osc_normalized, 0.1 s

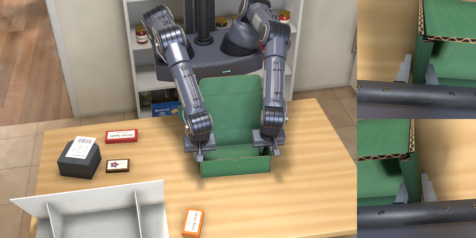R 566 -122 24, -32 2 -95, -7 -100 0, 16. L 582 117 22, -31 2 -95, -7 -100 0, 18. Base. Camera 1828 -299 1218, -78 7 -62, 13 99 -5

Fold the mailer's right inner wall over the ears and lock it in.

[0.000, 0.000, 0.000, 0.000, 0.000, 0.000, 0.70, 0.000, 0.000, 0.000, 0.000, 0.000, 0.000, 0.56, 0.000, 0.000, 0.000]
